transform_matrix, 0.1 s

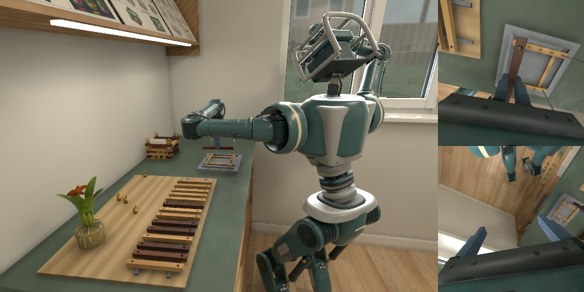R 302 -183 457, 0 0 -100, 0 100 0, 110. L 464 253 131, -5 0 -100, 79 -61 -4, 15. Base. Camera -574 776 550, 84 -43 -34, -46 -89 -2
right matrix: -1.000 0.000 0.000 0.302 0.000 1.000 0.000 -0.183 0.000 0.000 -1.000 0.457; gripper: 0.110
left matrix: 0.613 0.788 -0.052 0.464 0.789 -0.614 0.003 0.253 -0.030 -0.043 -0.999 0.131; gripper: 0.015
base: 0.000 0.000 0.000

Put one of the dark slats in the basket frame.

left matrix: 0.614 0.788 -0.042 0.464 0.789 -0.614 0.002 0.253 -0.024 -0.035 -0.999 0.129; gripper: 0.000
